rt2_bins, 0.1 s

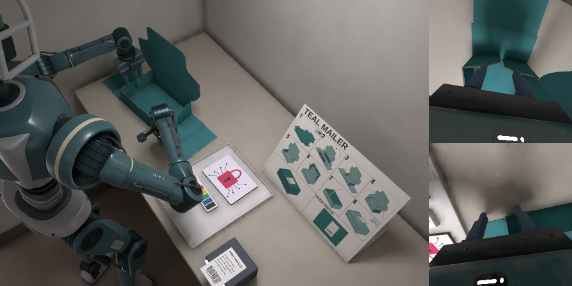R 374 -150 33, 3 3 -100, 22 97 4, 60. L 552 152 83, 3 0 -100, 96 -28 3, 55. Base. Camera -225 -775 1234, 48 33 -81, 55 -83 -2

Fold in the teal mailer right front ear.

0 142 128 126 127 128 128 116 128 128 128 128 128 128 130 128 128 128
